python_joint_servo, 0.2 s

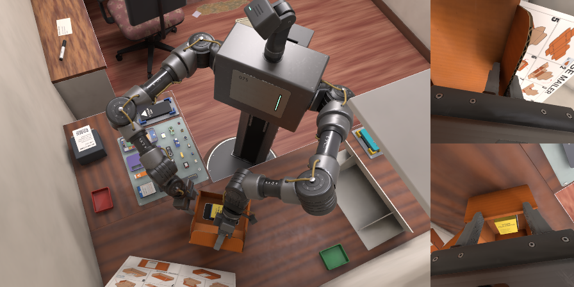R joints 88 23 -107 94 -54 9 56, 509 -75 75, -10 37 -92, -96 -28 0, 71. L joints 103 8 -121 104 -63 -40 107, 629 87 168, 73 0 -69, 67 20 71, 11. Torso joints 782. Base. Camera 835 136 1352, -42 -18 -89, -44 90 3
right.servo_j([1.533, 0.394, -1.862, 1.645, -0.942, 0.164, 0.985])
right.gripper.move(0.071)
left.servo_j([1.801, 0.133, -2.113, 1.817, -1.093, -0.706, 1.871])
left.gripper.move(0.011)
torso.move(0.782)
base.move(0.000, 0.000, 0.000)

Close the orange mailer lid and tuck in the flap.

right.servo_j([1.530, 0.393, -1.863, 1.644, -0.941, 0.162, 0.984])
left.servo_j([1.788, 0.119, -2.129, 1.812, -1.099, -0.749, 1.883])
left.gripper.move(0.010)
